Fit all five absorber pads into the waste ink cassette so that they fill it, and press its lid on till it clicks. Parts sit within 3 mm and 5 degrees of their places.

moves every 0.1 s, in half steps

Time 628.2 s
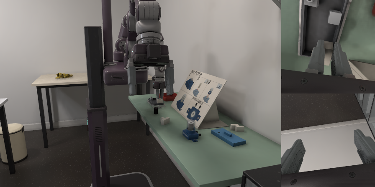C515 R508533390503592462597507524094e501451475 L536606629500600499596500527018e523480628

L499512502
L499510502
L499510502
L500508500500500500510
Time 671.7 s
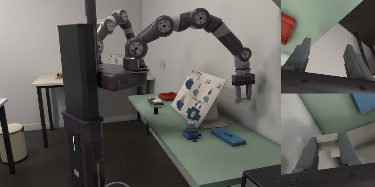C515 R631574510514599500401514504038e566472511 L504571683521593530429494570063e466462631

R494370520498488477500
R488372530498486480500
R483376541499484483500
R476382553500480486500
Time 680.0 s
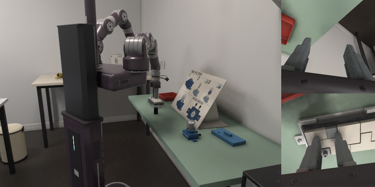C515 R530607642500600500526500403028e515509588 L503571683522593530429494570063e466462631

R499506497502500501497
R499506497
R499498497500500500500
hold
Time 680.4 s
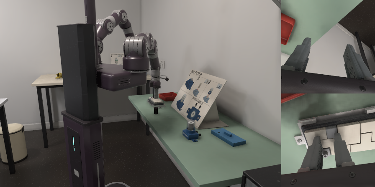C515 R530607643500600500526500403025e515509588 L503571683522593530429494570063e466462631

hold
hold
hold
hold
R500476496500500500518
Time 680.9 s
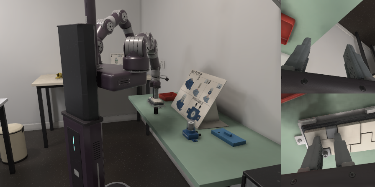C515 R530607642500600500526500403026e515509588 L503571683522593530429494570063e466462631

R503452495503500499500
R509432489506502499500
R517420480506506499500
R531408463512510496500
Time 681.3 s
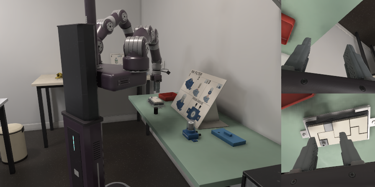C515 R533592640501600504523504403043e516494586 L503571683522593529429494570063e466462631

R546404446519512493506
R556408431523516493500
R558416420524518492500
R557424413523520491500
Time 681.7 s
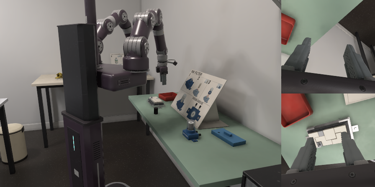C515 R544573625509597522512521403049e520468572 L503571683522593529429494570063e466462631

R558430409518520490500
R557436403511522493500
R555442398506524494500
R554448392501524498500
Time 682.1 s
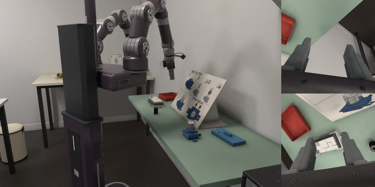C515 R555560604518594529497530405049e522452554 L503571683522593529429494570063e466462631

R551452386497526501500
R551458383494530501500
R549462382494532501500
R548468379496532500500
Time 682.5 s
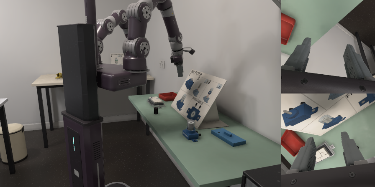C515 R564552582522595524479528406049e522443538 L504571683522593529429494570063e466462631

R548474376496534500500
R549482375497536501500
R549488375497538501500
R549496375496540500500
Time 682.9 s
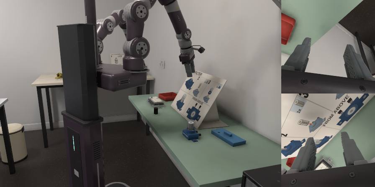C515 R575548553527595515452527417049e521439526 L504571683522593530429494570063e467462631

R549506375496540500500
R552516374496540500500
R552524377496540502500
R550536380495538504500
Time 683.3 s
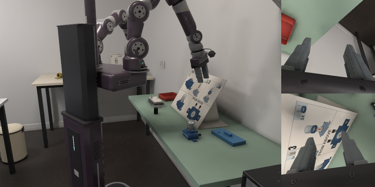C515 R586552528528596506430525434049e528441518 L504571683522593530429494570063e467462631

R551546383496534507500
R551558390497530512500
R548566398496528517500
R546574406497524519500
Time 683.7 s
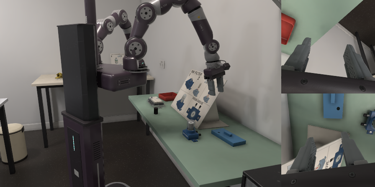C515 R596566506518598500415516450049e544451510 L504571683522593530429494570063e467462631

R546580413499520521500
R545588422499518521500
R541590431499516516500
R534584446500512512500
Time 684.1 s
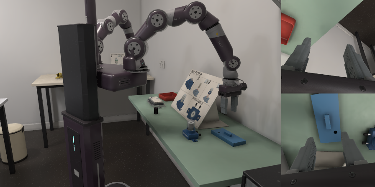C515 R606585490503600500408503461049e561470500 L504571683522593530429494570063e467462631

R527572458500508507500
R519558470499506502500
R511544479498504499500
R505524489
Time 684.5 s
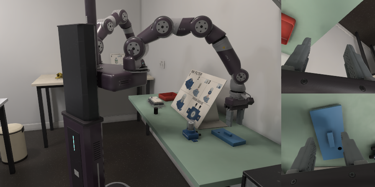C515 R610596484500600500406500465049e567485495 L504571683522593530429494570063e466462631

hold
hold
R498498499
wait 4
R496496502
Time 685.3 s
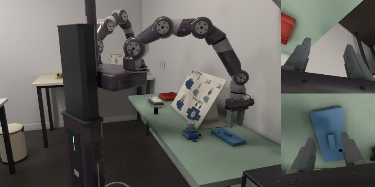C515 R610597484500600500406500465049e567486495 L504571683522593530429494570063e467462631

hold
hold
R497498501
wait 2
R492502512500500500483
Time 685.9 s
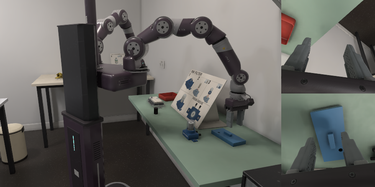C515 R610597484500600500406500465049e567486495 L504571683522593530429494570063e467462631

R485510524
R482524531
R484538533
R487548520502500501500
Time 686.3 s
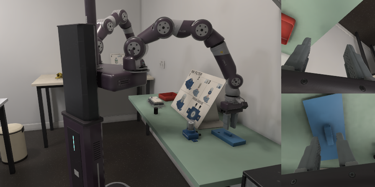C515 R607602490500600500406500465032e568488498 L504571683522593530429494570063e467462631

R492548509
R496538502
R497524501
R497510501
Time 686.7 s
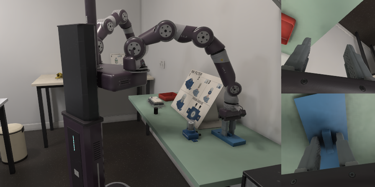C515 R607611491499600500406500465032e570496498 L504571683522593530429494570063e466462631

R498500499
hold
R498498499500500500491
hold
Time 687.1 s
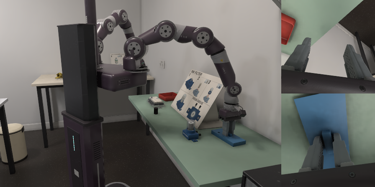C515 R607612491499600500406500465023e570496498 L504571683522593530429494570063e466462631

hold
R497496501498500499486
hold
hold
